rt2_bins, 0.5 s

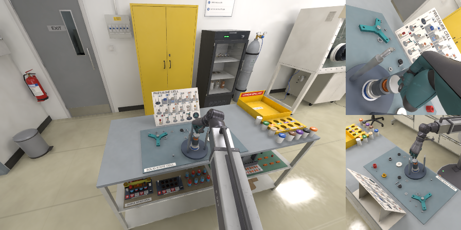R 701 52 169, 11 -12 -99, 77 63 1, 0, tips 22 45 80, 18 50 119, 6 36 87, -8 32 78, -19 32 71. Base. Camera 42 176 757, 82 4 -57, 5 -100 0

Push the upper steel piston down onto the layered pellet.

0 132 128 119 128 128 128 255 128 128 128 128 128 128 128 128 128 128 128 128 128 128 128 128 128 128
